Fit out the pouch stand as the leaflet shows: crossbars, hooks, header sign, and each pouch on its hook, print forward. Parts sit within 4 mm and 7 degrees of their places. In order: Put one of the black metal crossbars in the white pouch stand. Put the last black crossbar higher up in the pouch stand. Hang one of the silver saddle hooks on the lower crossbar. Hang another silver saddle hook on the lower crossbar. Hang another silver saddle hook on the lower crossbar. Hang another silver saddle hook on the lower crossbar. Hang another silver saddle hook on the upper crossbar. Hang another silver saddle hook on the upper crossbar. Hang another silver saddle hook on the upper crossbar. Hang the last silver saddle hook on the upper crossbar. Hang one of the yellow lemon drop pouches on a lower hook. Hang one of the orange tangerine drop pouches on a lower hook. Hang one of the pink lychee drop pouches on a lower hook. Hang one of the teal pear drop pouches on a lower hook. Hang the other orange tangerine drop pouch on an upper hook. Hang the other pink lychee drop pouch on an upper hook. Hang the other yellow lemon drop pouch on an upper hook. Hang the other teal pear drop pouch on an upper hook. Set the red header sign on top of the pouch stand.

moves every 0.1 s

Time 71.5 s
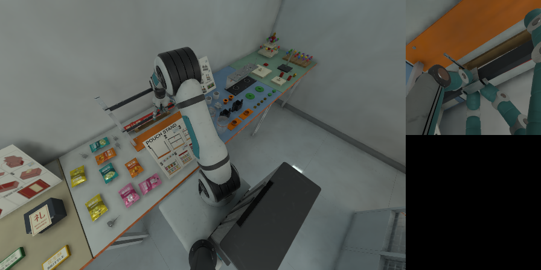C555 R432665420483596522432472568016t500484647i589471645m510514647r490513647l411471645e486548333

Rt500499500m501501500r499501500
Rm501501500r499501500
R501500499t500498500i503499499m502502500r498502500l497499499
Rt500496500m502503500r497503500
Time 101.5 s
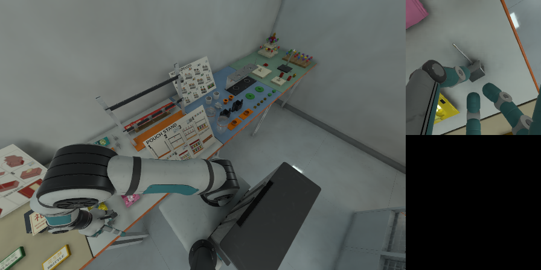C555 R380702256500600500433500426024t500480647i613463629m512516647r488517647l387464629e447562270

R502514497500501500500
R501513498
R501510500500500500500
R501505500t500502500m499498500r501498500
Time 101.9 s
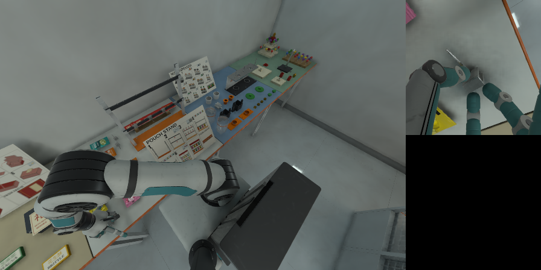C555 R380708255500600500433500426024t500480647i613463629m512516647r488517647l387464629e444566269

R501502500t500505500m497495500r503495500
Rt500505500
Rt500505500m496495499r504495499
Rt500501500m496495499r504495499
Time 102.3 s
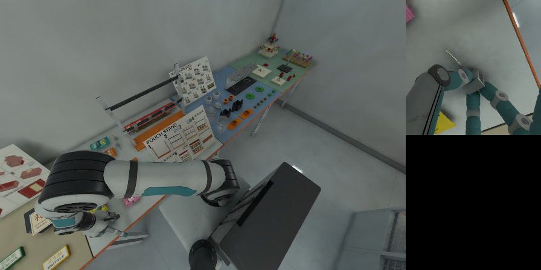C555 R380708255500600500433500426015t500484647i613463629m509512648r491512647l387464629e444566269

Rt500504498m497496498r503497498
Rt500511494i496501504m495492495r505493495l504501504
Rt500517489i494502505m493489491r507489491l506502505
R501498500t500518489i494502505m492488491r507488492l506502505
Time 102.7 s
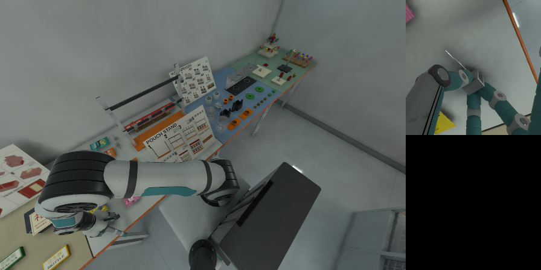C555 R380708255500600500433500426011t500486646i608465633m507511646r493511646l392465633e444566269

R501493500i494502505m493487491r507487492l506502505
R502487501i494502505m493487492l506502505
R503476504500501499500i494502505l506502505
R504466509500503497500i494502504r506487492l506502504
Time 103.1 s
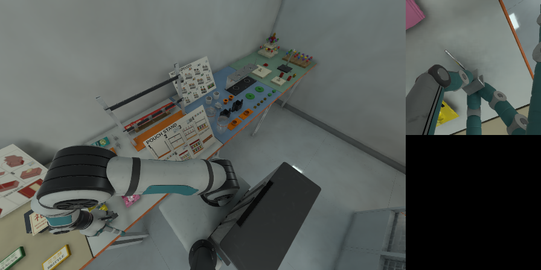C555 R381701257501600500432500427011t500486646i602467639m507511646r493511646l398467639e446563270

R509460523500508493500i495502503m494487492l506501504
R514458538501513489500
R517460548501516487500i495502503l504501502
R518463552500517486500i495502503m494486492l502501501
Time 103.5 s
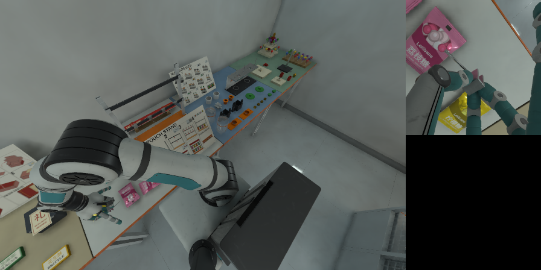C555 R386686270514599499422510439011t500486646i597469641m507511646r493511646l403468642e452554278

R519465553500518486500i495501503r505487492l502501501
R520466554500518487500l503501502
R521467554500518488500
R521467554500518489500
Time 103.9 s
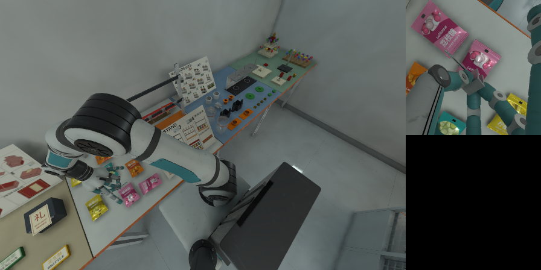C555 R395670295532594491411527464011t500485646i592470644m507511646r493511646l407470644e457550290

R521467554501518490500
R521467554501518492500m495486491r505486492l499500499
R522467554501518494500
R522467555502518497500
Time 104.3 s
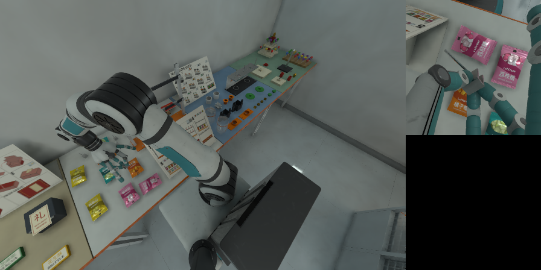C555 R403657315538591483408535485010t500485646i592470644m507510646r493510646l407470644e463547300

R521468555503518500500m495486492r504487492l502501501
R522469554504517503500
R523470554505516504500
R524471555505515505500
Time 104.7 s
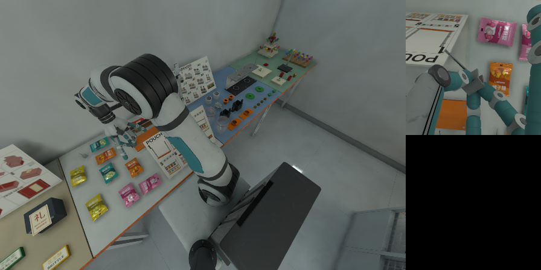C555 R413643341528594479406531515011t500485646i592470644m507510646r493510646l409471644e474541307

R525472555505514505500
R526473554505512505500
R527474554505511505500t500518489m496486492r503486493l501500500
R528475553506512505500
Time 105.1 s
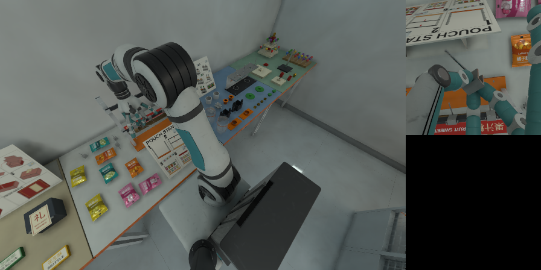C555 R423632365517597481409522534011t500485646i592470644m507510646r492510646l410471645e484538311

R529475553506512505500l502500500
R530475553506511505500
R531475553506511505500
R531475552507511506500
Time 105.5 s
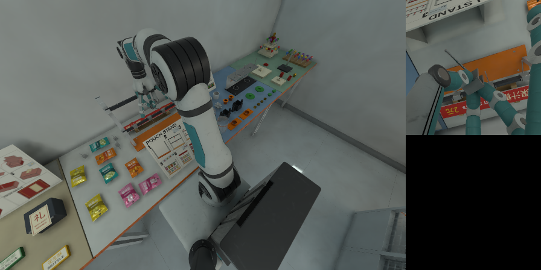C555 R436621388506599487415512551011t500485646i592470644m507510646r492510646l411471645e491537315

R530475552508511506500m497485492
R530475552509511506500
R530476552510511507500
R530477552510510508500
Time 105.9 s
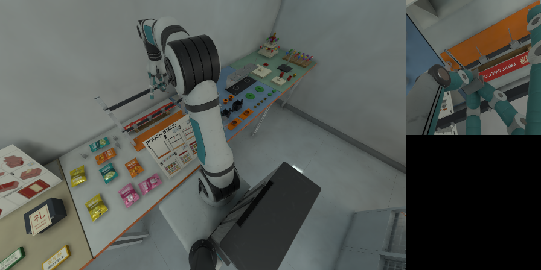C555 R448611411494600500424496565011t500485646i592470644m507510646r493510646l411471645e496537320

R528480553511510508500
R523485553511510507500
R512496544508507505500m497485492r502486493
R501507533505504503500
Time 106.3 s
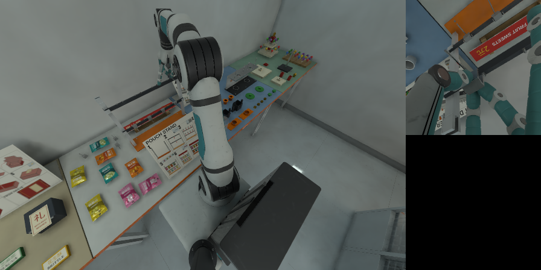C555 R455607432486598513433481572011t500485646i592470644m507510646r492510646l411471645e499540327

R494511520
R494509509
hold
R500500499
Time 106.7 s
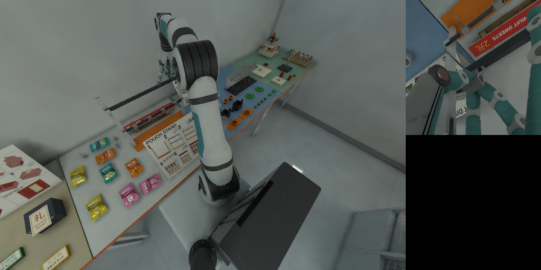C555 R453611436486598515434480572011t500485646i592470644m507510646r492510646l411471645e498543331

R501499499501500500500
R500499499
R500499499t500517490m499486494r500487494
R501501499501499501500t500515491m501488495r498489495
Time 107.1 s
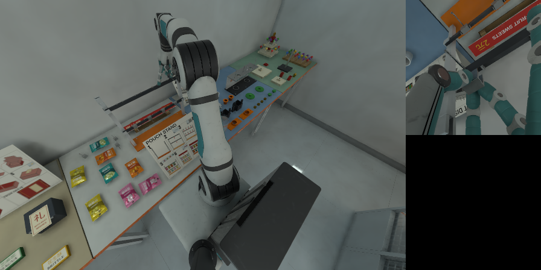C555 R453610436486598515434479572011t500485646i592470644m508510646r492510646l411471645e498543331

R501504499502499502500t500513492m502490496r497491497
R501505499503499502500t500512493m502491496r498492497
R500504500502498501500t500511494m502492497r498493498
R500504501m502493497r498494498
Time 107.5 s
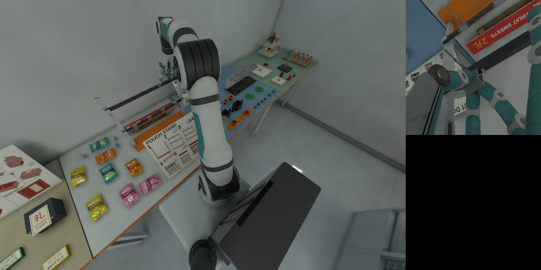C555 R452613436483597518432476569012t500485647i592470644m508510647r492510647l411471645e498542330

R499504501t500510494
R498502501t500510495m502494498
R498500502r499494498
R498499502
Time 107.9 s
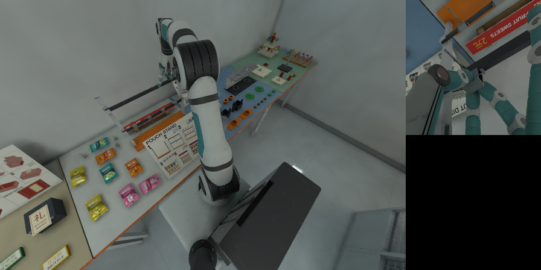C555 R452614437484597518432476569012t500484647i592470644m508511647r492510647l411471645e498543331

R498499502m501494498r499495498
R498500502
R498501502
R499503501t500509495
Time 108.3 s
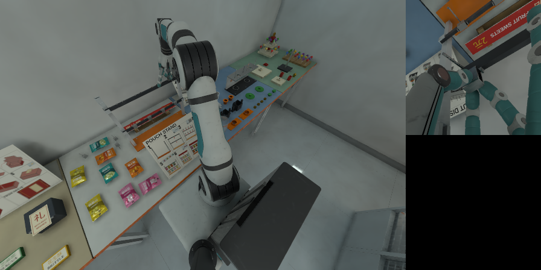C555 R451614438484597518432476570014t500485647i592470644m509511647r491511647l411471645e497544332

R500504500
R500505500
R500505500
R500506499
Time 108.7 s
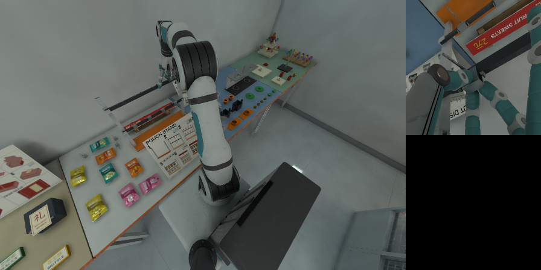C555 R451617438484597518432476570014t500485646i592470644m509511647r491511647l411471645e497544332

R500506499
R500505499
R500505499
Rm499493497r501494498
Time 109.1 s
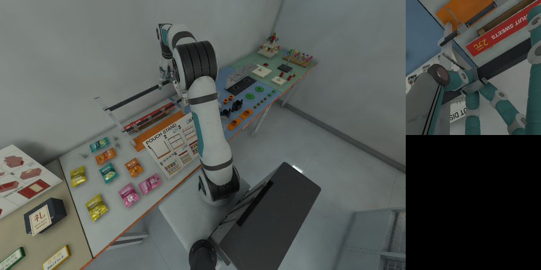C555 R451619438484597518432476570013t500485646i592470644m509511647r491511647l411471645e497544332

hold
hold
R501499499
hold
Rm498493496r502494496
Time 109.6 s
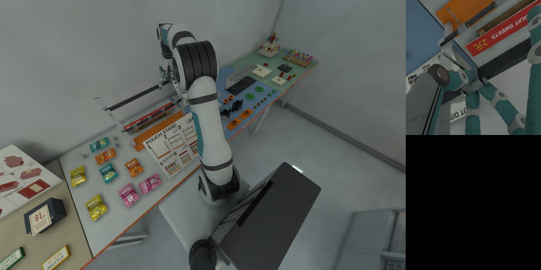C555 R451619438484597518432476569013t500485646i592470644m509512647r491511648l411471645e497544332

hold
R501499499
hold
hold
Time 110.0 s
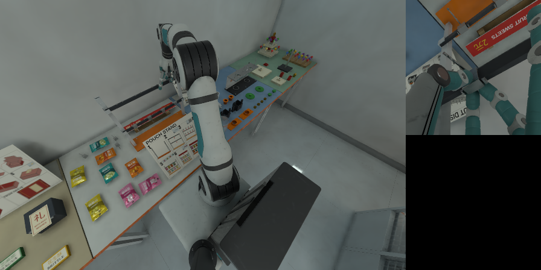C555 R451619438484597518432476569013t500485646i592470644m509512647r491511647l411471645e497544332

hold
Rt500506498m499495498r501496499
Rt500502499m500499499r500499499
Rt500500499m500501500r500501500
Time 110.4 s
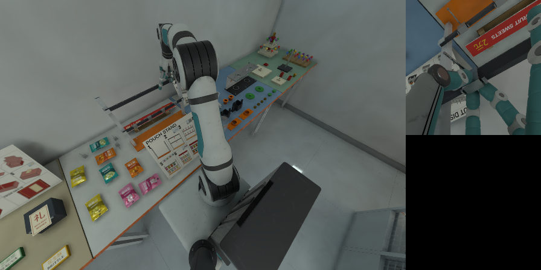C555 R451619438484597518432476569014t500485647i592470644m509512647r491512647l411471645e497544332

Rt500499500
Rt500499500m501500500r499500500
Rt500499500m501500500r499500500
Rt500496500i503499499m503503500r497503500l497499499
Rt500496499m503504499
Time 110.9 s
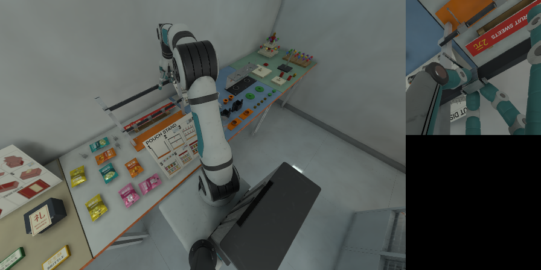C555 R451619438483597518432476569019t500482646i593469644m510514647r490513647l411471645e497544332

Rt500497500i504499498l495498498
Rt500499500i504499497r499502500l492498496
R501498499i505499496
R501495499
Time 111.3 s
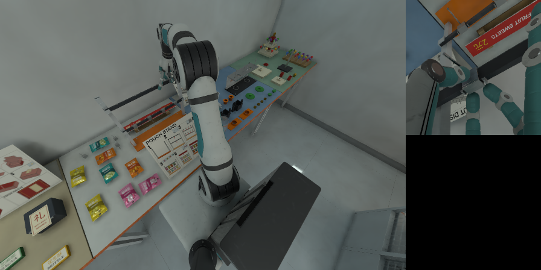C555 R451619438483597518432476569025t500480646i596469643m512517646r488516647l403468641e497544332

R501489498500502500500t500501500i507498495l495498497
R498480495499508501500i508497494l491497493
R494475494497516503500t500500501i514495489l490497492
R489481495494526505500m500499500l491497493
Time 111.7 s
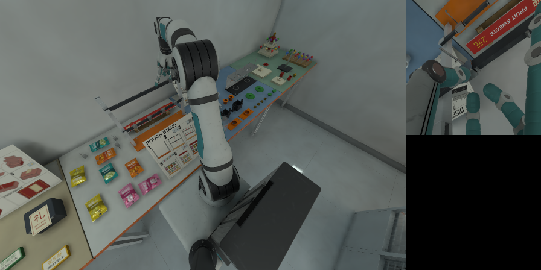C555 R450611436484597518442476578025t500480646i601467639m512517646r488517647l394466635e497543330

R485491497491534507500i508497493l494498495
R484497500491537508500l497499497
R485499500491537508500i504499497l499500499
R486501500490536508500l496499496
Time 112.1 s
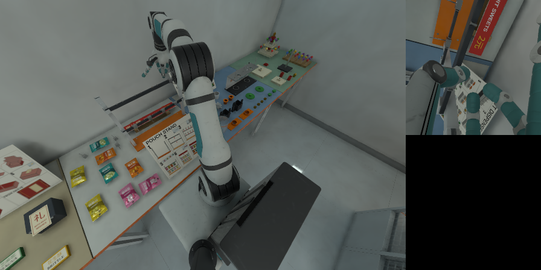C555 R443609436482597514492484598025t500480647i606465635m512516646r488517647l391465632e495545333

R486501500490536508500i504499497l496499496
R486503501490536507500i504499497
R487503501489536507500i504499496
R487503501489537507500l498499498
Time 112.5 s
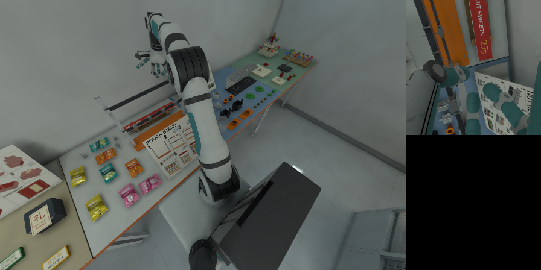C555 R437610436479597511538498592025t500480647i610464632m512516646r488517647l390465632e492549337

R487503501489537506500i504499496
R487504500488536506500i504499496
R487504500488536506500l496499496
R487505500487536505500
